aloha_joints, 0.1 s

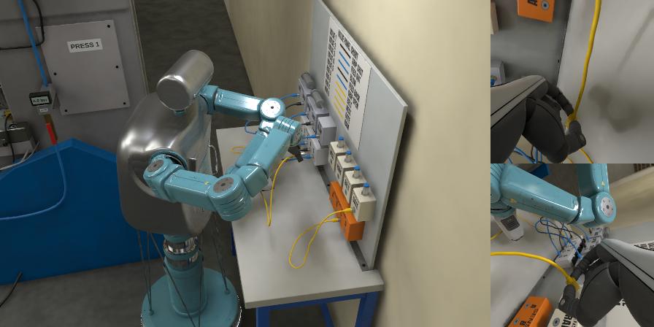R joints 119 40 -90 106 117 -55 -48, 464 -48 320, 42 12 -90, -26 97 0, 2, tips 17 34 106, 18 58 108, 6 45 62. L joints 96 -6 -118 112 76 -115 127, 319 91 48, -19 58 -79, -95 -32 0, 2, tips 18 -35 106, 19 -58 108, 7 -45 63. Torso joints 317. Base. Camera 456 -1292 1245, -11 79 -61, 99 12 -2
[1.671, -0.105, -2.062, 1.961, 1.335, -2.011, 2.215, 0.02, 0.018, -0.035, 0.106, 0.019, -0.058, 0.108, 0.007, -0.045, 0.063, 2.077, 0.695, -1.575, 1.852, 2.035, -0.955, -0.831, 0.03, 0.017, 0.034, 0.106, 0.018, 0.058, 0.108, 0.006, 0.045, 0.062, 0.317, 0.000, 0.000, 0.000]

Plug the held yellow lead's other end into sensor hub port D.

[1.671, -0.105, -2.063, 1.962, 1.335, -2.010, 2.215, 0.00, 0.019, -0.041, 0.103, 0.019, -0.050, 0.104, 0.007, -0.045, 0.063, 2.077, 0.694, -1.575, 1.851, 2.036, -0.955, -0.831, 0.01, 0.018, 0.040, 0.103, 0.020, 0.050, 0.103, 0.006, 0.045, 0.062, 0.317, 0.000, 0.000, 0.000]
